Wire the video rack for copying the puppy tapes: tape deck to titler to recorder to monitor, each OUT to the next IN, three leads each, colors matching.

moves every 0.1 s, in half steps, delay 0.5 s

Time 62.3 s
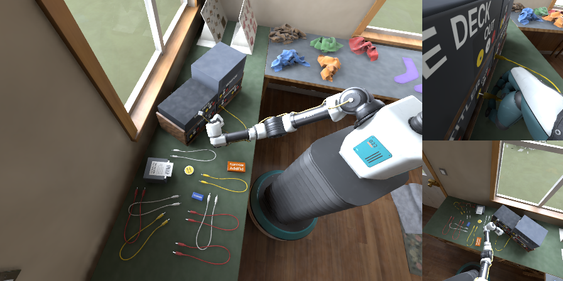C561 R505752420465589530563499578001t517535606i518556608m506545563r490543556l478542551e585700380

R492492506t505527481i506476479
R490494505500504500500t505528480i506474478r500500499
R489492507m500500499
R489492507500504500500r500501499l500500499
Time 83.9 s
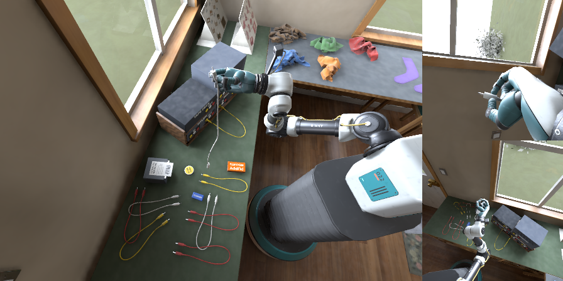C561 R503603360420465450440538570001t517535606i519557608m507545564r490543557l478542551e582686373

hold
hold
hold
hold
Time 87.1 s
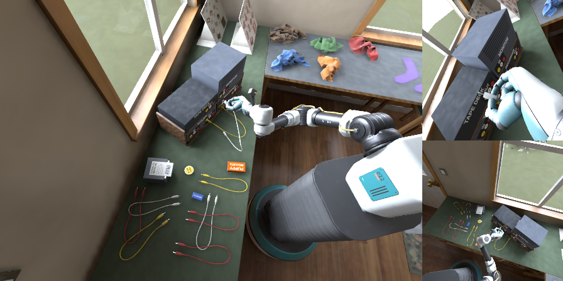C561 R524692408415549519536526590001t517535606i518557608m507545563r490543556l478542551e623697398

R554584558492512469500t501507497i501493496
R548582559490510472500t501508497i501492496
R532586563483508479500t501509496i501491495
R513590566475506488500i502491495
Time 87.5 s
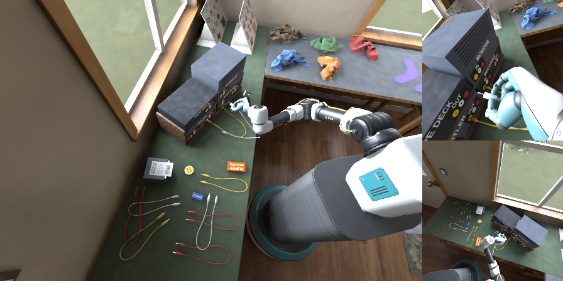C561 R535709419431566528551517584001t517535606i519557608m507545563r490543556l478542551e629692404

R485586563467502502500
R464576554464498511500
R456558542468496516500
R457546532474496514500
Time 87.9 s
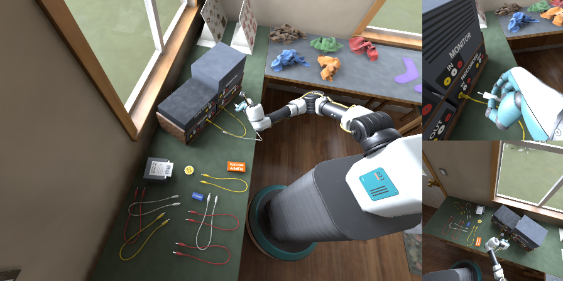C561 R545726431448580530560510579000t517535606i518557608m507545563r490543556l478542551e633685410

R467530522480496511500
R476520513487496508500
R487508506493496505500
Rt501506497i501493496
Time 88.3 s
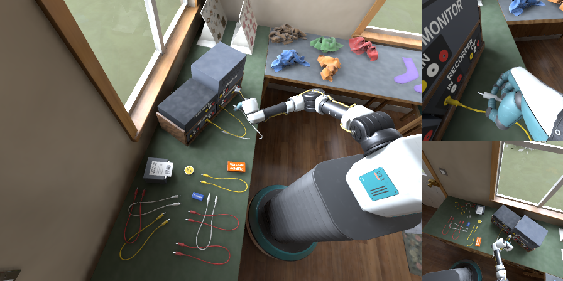C561 R544743443450585515562524575000t517536606i519557608m507545563r490543556l478542551e632684410

Rt501504498i500495497
hold
hold
Rm500500501
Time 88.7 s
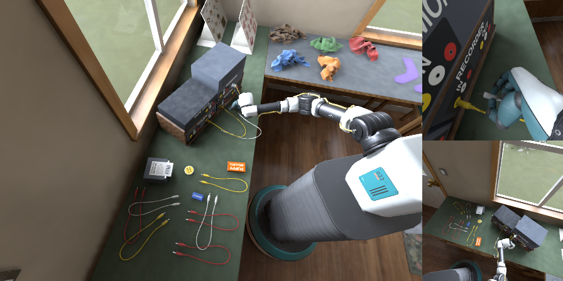C561 R537751447443582501558540571000t517536606i519557608m507545563r490543556l478542551e627687407

hold
R500496500
hold
hold
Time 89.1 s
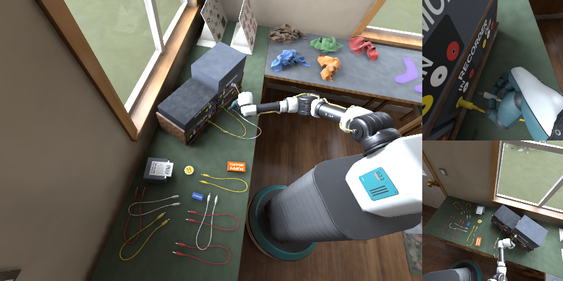C561 R536752448442582499557541571001t517535606i518557608m507545563r490543556l478542551e627687407

hold
R499478494504502499500
R495454489510506497500
R490426482519508497500
R489412476522510499500
R488404472524508501500
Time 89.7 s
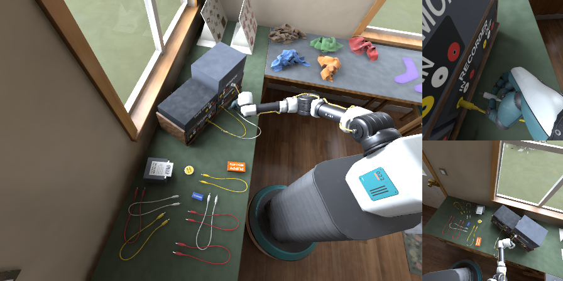C561 R536752448442582499557541571001t517535606i518557608m507545564r490543556l478542551e626687407

R486404472524508503500t501506498i501494497
R486404472523506505500t501507497i502493496m500500499
R484404469523504507500t501508497i502492496
R484406468521502511500t501508496i502491495
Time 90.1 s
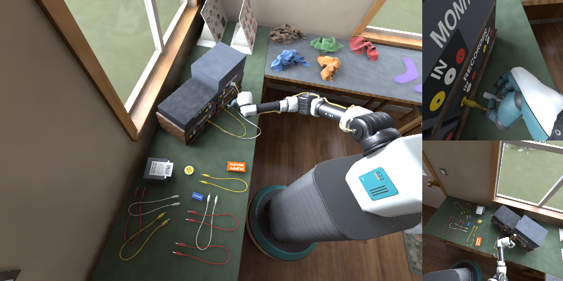C561 R535743446444582508560534572001t517535606i518557608m507545564r490543556l478542551e626686408

R484408468520500513500t501509495
R482408467518498513500
R482408467518498515500t501508496
R481410465516498516500t502509495
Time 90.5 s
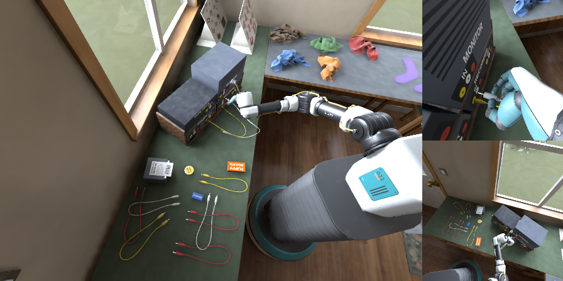C561 R533727442443579522563525574001t517535606i519557608m507545563r490543556l478542551e624685408

R483410465516496516500
R483410465514494516500
R482410467512494518500t501509496
R482410467510494518500
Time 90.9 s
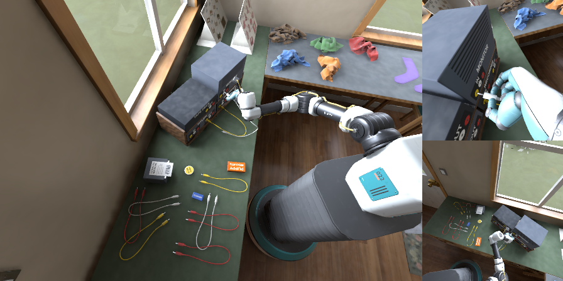C561 R529709437437571532562520576000t517535606i520557608m507545563r490543556l478542551e622685408

R482408467510494518500t501506497i500493496
R484406469510494518500t501504498i499495497
R486404472510492518500
R487404476510492516500
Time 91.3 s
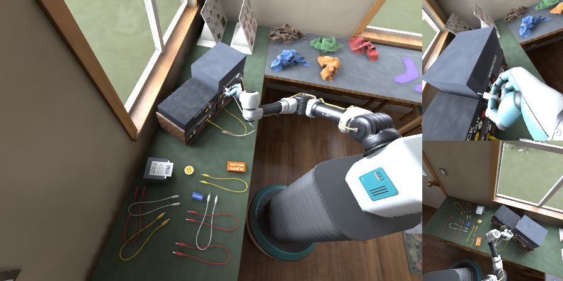C561 R525692431430561537558518580000t517535606i520557608m507545563r490543556l478542551e618686405

R489404478508492515500m500500501
R491404479508494515500
R493404481508494517500
R492402483506492515500
